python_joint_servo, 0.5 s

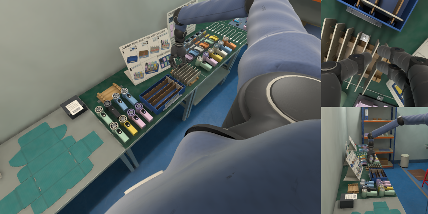R joints 85 64 -113 73 -63 6 73, 721 -729 925, -2 1 -100, 89 45 -2, 8, tips 0 -16 176, 15 14 178, -15 15 178. Torso joints 917. Base. Camera 111 -57 1720, 42 -35 -83, -64 -77 0
arm.servo_j([1.478, 1.124, -1.976, 1.271, -1.106, 0.104, 1.281])
arm.gripper.move(0.008)
arm.move_thumb(0.000, -0.016, 0.176)
arm.move_index(0.015, 0.014, 0.178)
arm.move_middle(-0.015, 0.015, 0.178)
torso.move(0.917)
base.move(0.000, 0.000, 0.000)

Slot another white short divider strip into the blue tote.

arm.servo_j([1.389, 1.035, -1.912, 1.075, -1.115, 0.133, 1.561])
